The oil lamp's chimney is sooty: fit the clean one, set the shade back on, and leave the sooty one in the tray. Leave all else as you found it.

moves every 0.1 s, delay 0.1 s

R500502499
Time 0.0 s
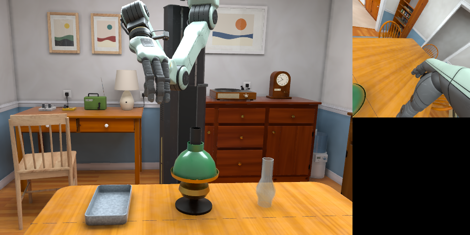C511 R488518455500600500540500409115t519487648i527625649m505626650r484626645e502512543

R500499499
R500492499e499488498
R501483498e499479498
R502479498e499475497
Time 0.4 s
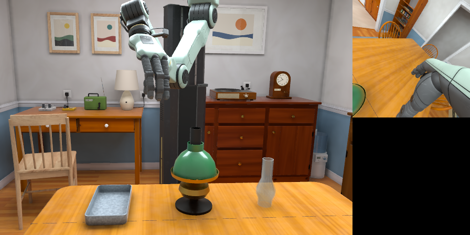C511 R487515455500600500540500408115t519487648i527625649m505626650r484626645e502511543

R501480499e499476497
R500482499e499477499
R499490499e499483500
hold
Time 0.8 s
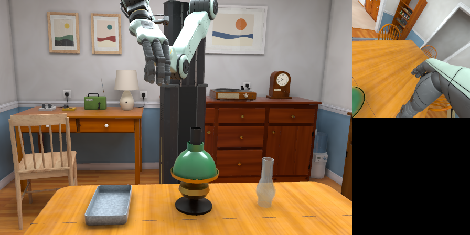C511 R488506455500600500540500409115t519487648i527625649m505626650r484626645e502501543

R500502499
hold
hold
hold
hold
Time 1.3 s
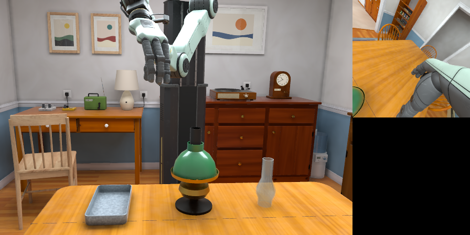C511 R488506455500600500540500409115t519487648i527625649m505626650r484626645e502500543

Ri501500500r500492501
Ri502500500m501500500r500462497
Ri503500500m502500500r502429468
Rm503500500r502438444
Rr504470443
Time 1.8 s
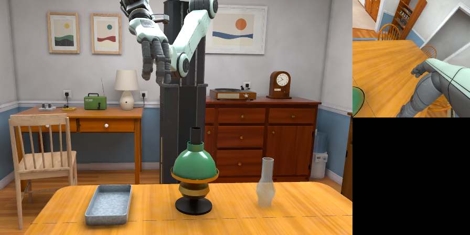C511 R488506455500600500540500409115t519487648i530625649m507626650r484564626e502500543

Rr501494468
hold
Rr500500497
R503504501500501500500r500500499
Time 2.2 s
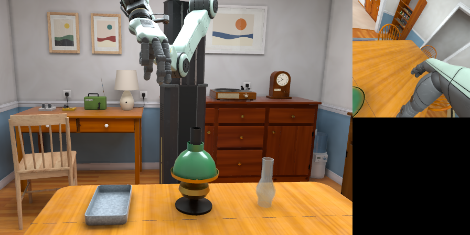C511 R488506455500600500540500409115t519487647i530625649m508626650r486548581e502500543

R509509507500504500500
R516515515500507500500
R524521523500510500500
R529525528501512500500
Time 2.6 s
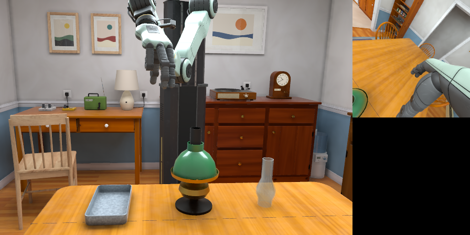C511 R492510460500600499533499406115t519487647i530625649m508626650r486549580e505505547

R531527530501514500500
R532528530501514500500
R532529531501514500500
R530528530500514500500
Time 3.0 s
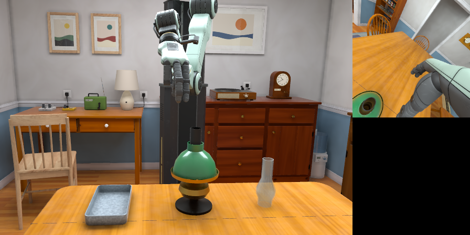C511 R506521474500600500512500401115t519487647i530625649m508626650r486549580e518519563

R528527527500515500500
R525528524501513500500
R521530520501509500500
R515529514501505500500
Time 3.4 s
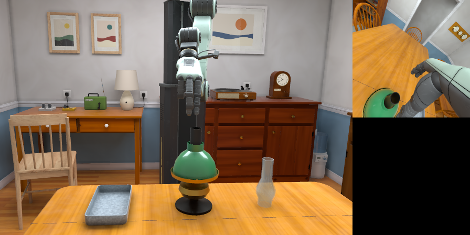C511 R518533486500600500492500400115t519487647i530625649m508626650r486549580e529528581

R508524506
R503517501
R501509499
R500504498
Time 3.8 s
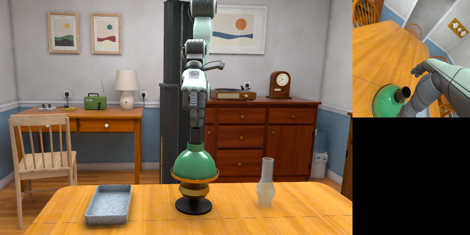C511 R521541489500600500489500401115t519487647i530625649m508626650r486549580e532531591

R500502499
hold
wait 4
R500503498
R500503497
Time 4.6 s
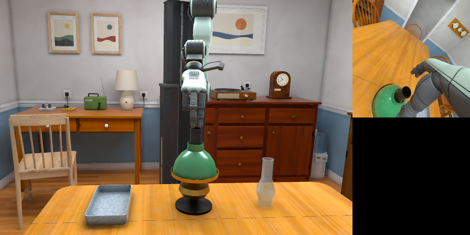C511 R521542489500600500489500401115t519487647i530625649m508626650r486549580e532531591

hold
hold
hold
R500510499t500503501i500495501m500497500
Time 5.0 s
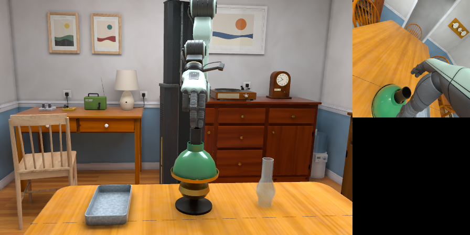C511 R521542488500600500489500401115t519487647i530625649m508626650r486549580e532531591

R500518499t500506501i500491501m500494500
R499526499t500509501i500489500m500491500
R499532500t500510500i500490500m500490500
R499534500t500510500i500491500m500490500
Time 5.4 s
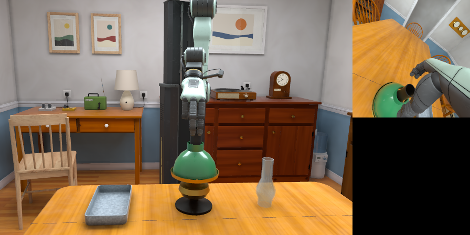C511 R521550489500600501489501401101t520495649i530613650m508618650r486549580e532531594

R499532499t500510500i500490500m500489500
R499525499t500510500i500490500m500489500
R499518499t500511500i500490500m500489500
R499510499t500511500i500490500m500490500
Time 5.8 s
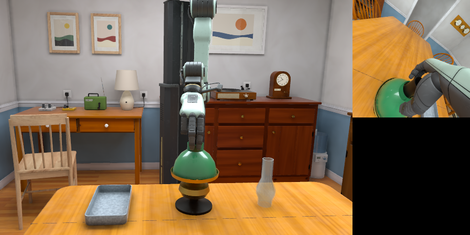C511 R521562489500600501489501401075t520508649i530601650m508603650r486549580e533532599

R500504499t500510500i500489500m500490500
Rt500510500i500495500m500490500
Rt500509500i500495500m500495500
Rt500498500i501500500m500495500
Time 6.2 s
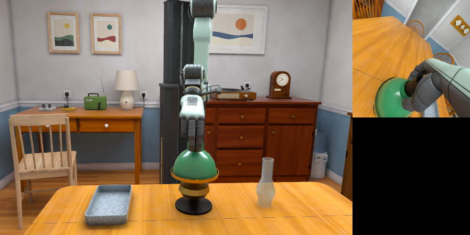C511 R521563489500600500489500401051t520520649i530591650m508591650r486549580e533532600

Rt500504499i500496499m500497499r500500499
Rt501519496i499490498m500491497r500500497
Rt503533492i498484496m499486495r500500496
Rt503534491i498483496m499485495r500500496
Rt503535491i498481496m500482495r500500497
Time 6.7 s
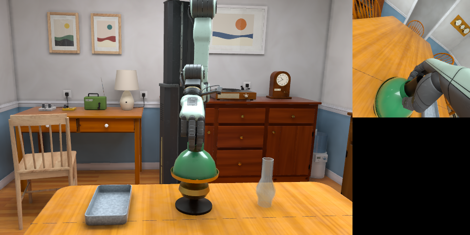C511 R521563489500600500489500401047t520522648i531588650m508589649r486549577e533532600

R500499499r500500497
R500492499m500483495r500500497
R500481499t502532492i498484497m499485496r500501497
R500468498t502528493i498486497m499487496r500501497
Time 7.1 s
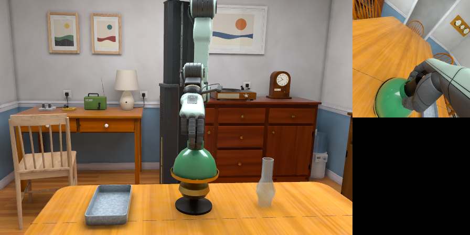C511 R521561489500600500489500401047t519522649i531587650m508588650r486549573e533532600

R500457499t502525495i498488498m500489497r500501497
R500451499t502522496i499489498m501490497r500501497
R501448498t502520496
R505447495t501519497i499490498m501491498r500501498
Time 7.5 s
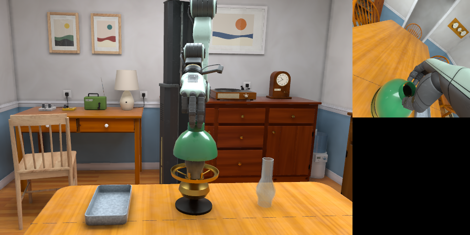C511 R521541489500600500489500401047t519522649i531588650m508588650r486550569e532531593

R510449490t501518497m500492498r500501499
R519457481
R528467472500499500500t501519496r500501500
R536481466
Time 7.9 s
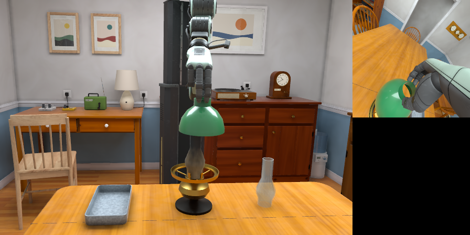C511 R527521483500600500489500401048t519521649i532587650m508588650r486551567e531527576

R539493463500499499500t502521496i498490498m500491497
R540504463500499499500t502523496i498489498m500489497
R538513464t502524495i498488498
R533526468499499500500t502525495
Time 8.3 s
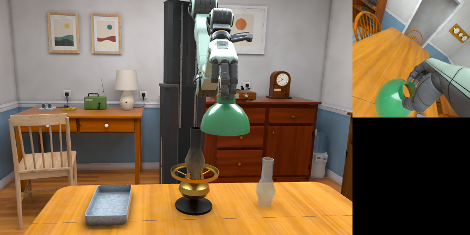C511 R543519468500600501490501400047t519522649i532587650m508588650r486552567e537521562

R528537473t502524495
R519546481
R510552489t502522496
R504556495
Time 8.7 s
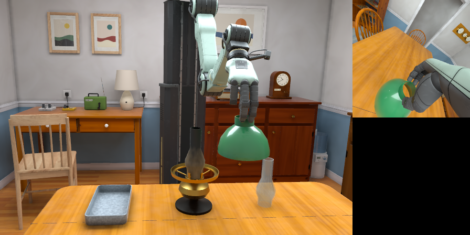C511 R554535457500600501491501400047t519522649i532588650m508588650r486552567e542520561

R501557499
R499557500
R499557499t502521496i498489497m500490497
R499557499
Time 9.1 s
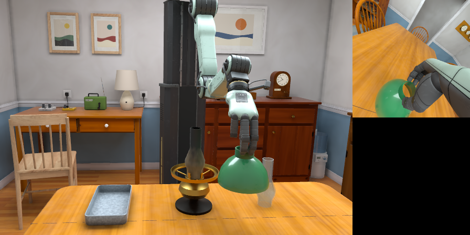C511 R555559457500600500491500400047t520522649i532587650m508588650r486552567e541524569

R499556499
R499555500t502523496i498488498
R499551500t502525495i498487498m500489497
R499539500
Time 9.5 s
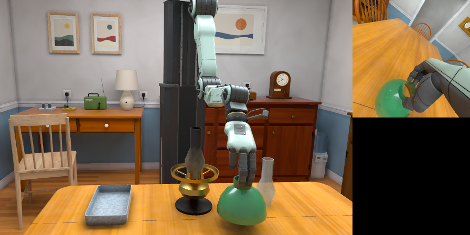C511 R555583456500600500491500400047t520522649i531588650m508588650r486552567e541525572

R499527500
R499519500t501523495i498488497
R499513500t501522496m501490497
R499508500i498489498
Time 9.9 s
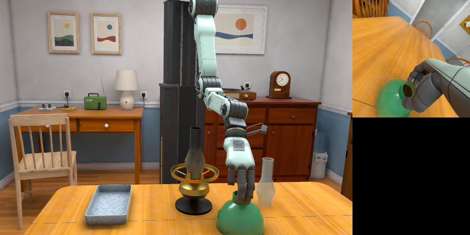C511 R555592456500600499491499400047t520521649i531587650m508588650r486552567e541525571

Rt502524495
Rt502525495i498488498m500489497
hold
R499509501t501519497i498491498m500492498
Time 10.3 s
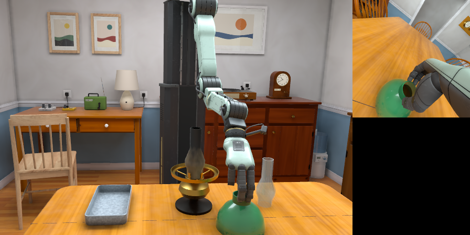C511 R555592456500600499491499400047t520521649i531587650m508588649r486552567e541525571

R499507501t500506499i499497499m500497499
R499504501t500499500i500501500m501500500
R500503501m500501500
R500500501t500499500i500501500
R500492501m500501500
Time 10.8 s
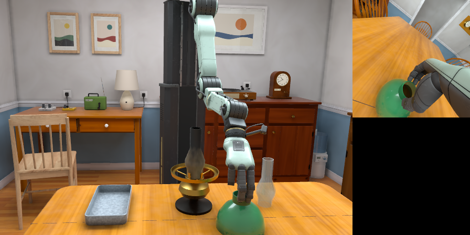C511 R555592456500600499491499400051t520519649i531589650m508590650r486552567e541525571

R500482500t500497500i500503500m500503500
R500469499t500494500i500507500m500506500r500498503
R499460499t500492500i500510500m500509500r500497507
R499454499t500491500i500511500m500510500r500497508
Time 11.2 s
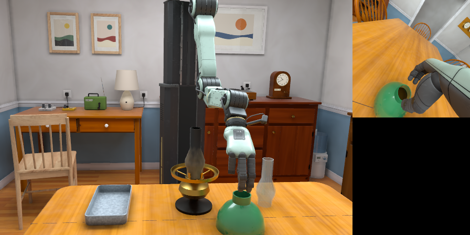C511 R554581457500600499491499400061t519515649i531595650m508595650r486551569e541525573

R500452499t500490500i500511500m500511500r500499507
R498451500t500491500i500509500m500510500r500500505
R496451503t500495500m500506500
R491453507r500500502
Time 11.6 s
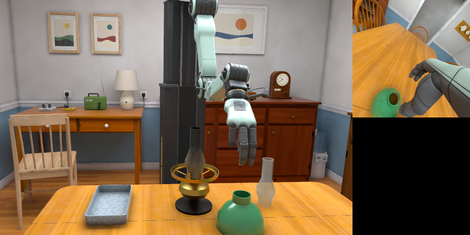C511 R554559457500600499491499400085t519504649i531608650m508608650r486549578e540525571

R486456512
R479462518
R473468524501501500500
R468477529
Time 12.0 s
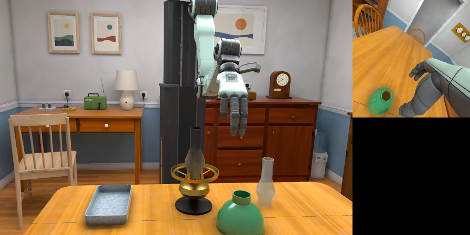C511 R546540464500600499491499400087t519503649i531609650m508609650r486549580e539525571

R465485531501501500500
R463493533
R463499533501501500500
R466507530
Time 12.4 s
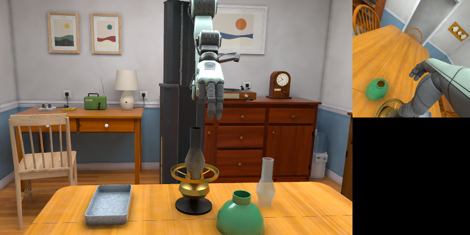C511 R531534479500600498490498401087t519503649i531609650m508609650r486549580e534528579

R471513526502501500500
R482516516
R492516505
R498512500
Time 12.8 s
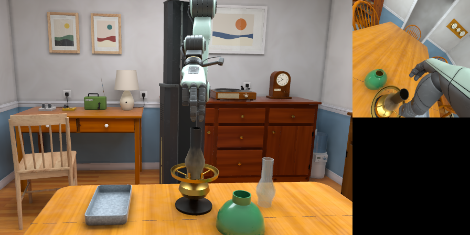C511 R521538489501600499489500401087t519503649i531609650m508609650r486549580e531530589

hold
R500503499
hold
hold
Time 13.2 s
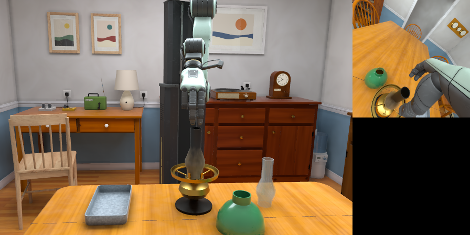C511 R521540489501600500488500401087t519503649i531609650m508609650r486549580e532531591

hold
R500510498t500504500i499496500m500496500
R499519498t500507500i499493500m500493500
R499527499t500510500i500490500m500490500
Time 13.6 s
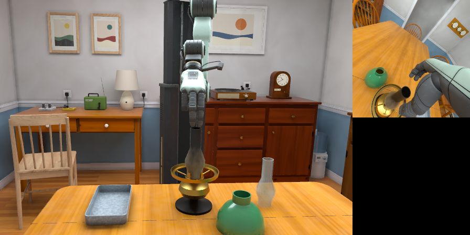C511 R521543489501600500488500401083t519505649i531607650m508607650r486549580e532531591

R499531499t500511500i500490500m500490500
R499527499t500511500i500490500m500490500
R500519499t500510500i500490500m500489500
R500510499t500509500i500489500m500489500
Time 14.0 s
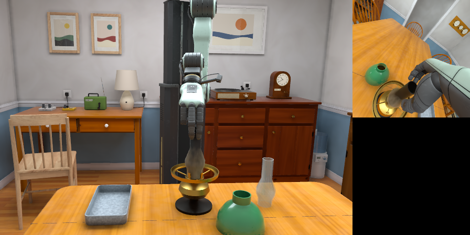C511 R520554489501600500488500401056t519518649i531593650m508594650r486549580e532532596

R500504499t500509500i500489500m500489500
Rt500509500i500495500m500495500
Rt500504500i500495500m500495500
Rt500503500
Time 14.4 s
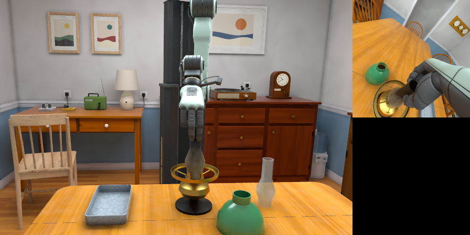C511 R520555489501600500488500401034t520529649i531582650m508582650r486549580e533532597

Rt500500499i500499500m500499500
Rt501513497i499495498m500495498r500500498
Rt502525493i499489497m500490496r500500496
Rt503529491i498486496m499487495
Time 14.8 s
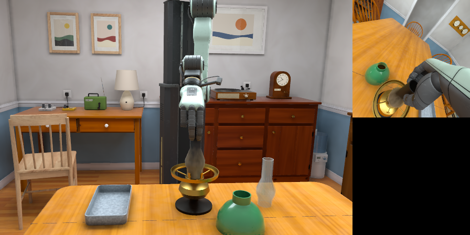C511 R520555489501600500488500401030t520531648i531580650m508580650r486549578e533532598

Rt503527492r500500497
R500500499t503525492r500500497
R500494499t502523493r500500497
R500486499t502521494i499488497m500489496r500501497
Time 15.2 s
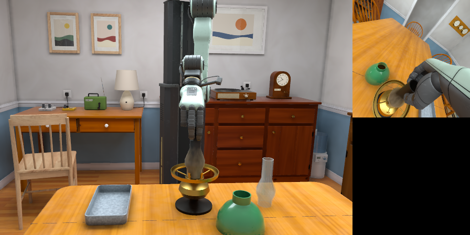C511 R520555489501600500488500401028t520533648i530580650m507580650r486549574e533532597

R499479498t502520494i499489497m500490496r500501497
R497475498t502518495r500501497
R484477498500503500500t501517496i499490498m500491497r500501497
R470484497500506500500t501516496i499491498m500492497r500501497
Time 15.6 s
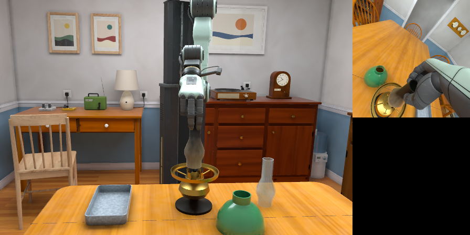C511 R519545489501600500488500401029t520532648i531580650m507580649r486550570e532531594

R459494495500508500500r500501498
R452503494500509501500t502515497i499492498m500493498r500501499
R449507495501510501500t502514497
R450508495501510501500i499493498
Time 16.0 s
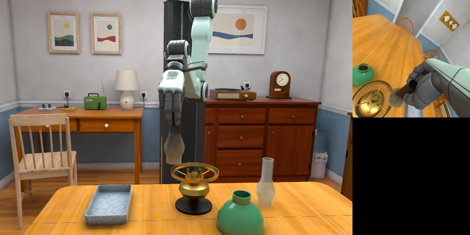C511 R500542487500600500475500403029t519532648i531580650m508580650r486551567e528530589

R450507495500510501500t501513497m500494498
R450507495500510501500t501512497i499494498
R450507495500510501500t501511497m500495498
R450508494500510501500
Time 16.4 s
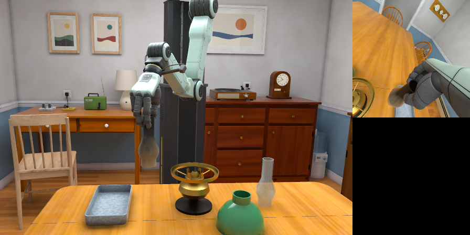C511 R478545486500600500461500408029t519531648i531580650m508580650r486551567e522528584

R451510494499512501500t501513497m500494498
R453514495499512501500t502517496i498492498m500492497
R460524496500509501500t502519495i498491498m500491497
R468534496500505501500
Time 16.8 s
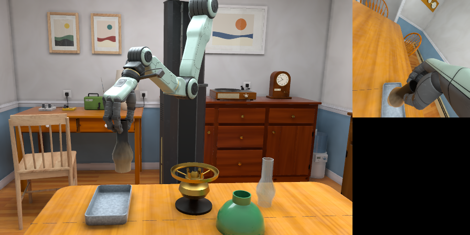C511 R457550484501600500447500416029t519532648i531580650m508580649r486551567e514526579

R480541497i499490498
R490541498
R497534498
R501523499t502516496i498492497m500492497
